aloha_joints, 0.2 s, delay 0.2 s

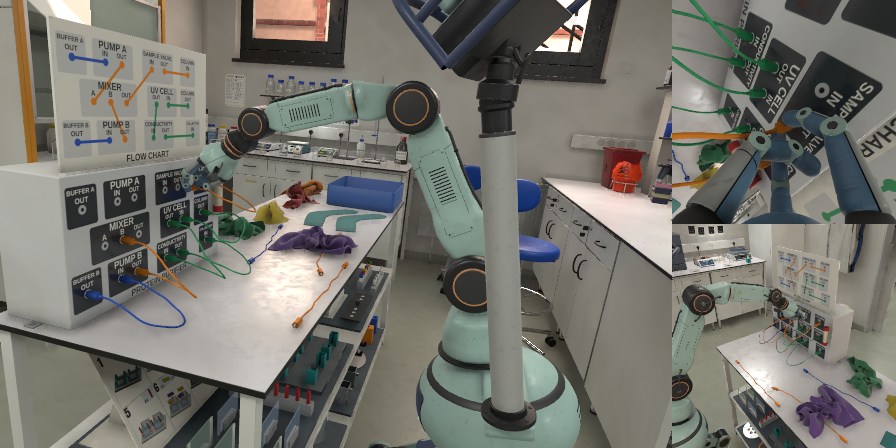R joints -1 9 85 -6 28 7, 655 -4 236, 72 -4 -69, 69 -3 72, 19, tips 0 28 103, 12 0 143, -12 -1 142. Torso joints 145. Base. Camera 10 928 455, 27 -93 -25, -95 -29 8
[-0.012, 0.160, 1.486, -0.098, 0.488, 0.125, 0.13, 0.000, 0.028, 0.103, 0.012, 0.000, 0.143, -0.012, -0.001, 0.142, 0.145, 0.000, 0.000, 0.000]

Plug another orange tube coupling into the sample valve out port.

[0.020, 0.136, 1.565, 0.117, 0.363, -0.127, 0.03, 0.000, 0.028, 0.103, -0.008, -0.004, 0.132, 0.008, -0.003, 0.131, 0.145, 0.000, 0.000, 0.000]
